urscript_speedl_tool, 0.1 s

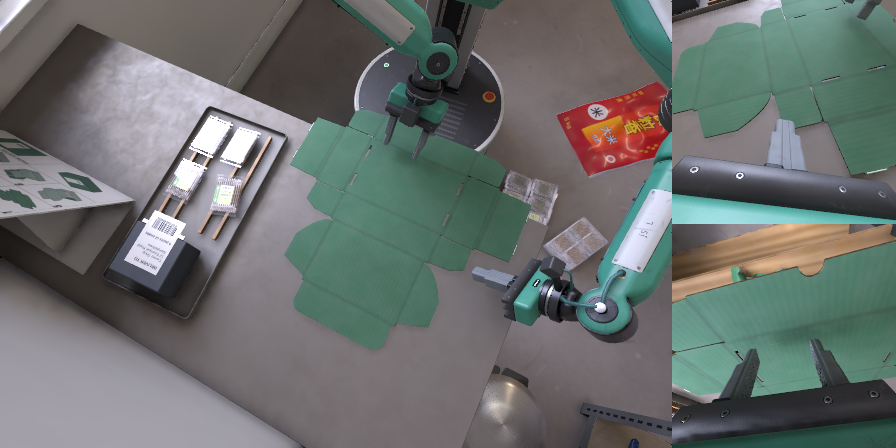R 91 775 434, -24 90 -38, 86 1 -52, 60. L 220 757 143, -69 59 42, 67 29 69, 0. Base. Camera 1588, -7 95 31, 100 7 0

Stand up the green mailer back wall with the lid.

speedl(in_tool([0.002, 0.005, 0.017, -0.03, -0.03, -0.13]), a=5) # right
rq_move(116) # right
speedl(in_tool([-0.069, -0.076, 0.074, 0.22, 0.53, -1.04]), a=5) # left
rq_move(255) # left
set_base([0.000, 0.000, 0.00])
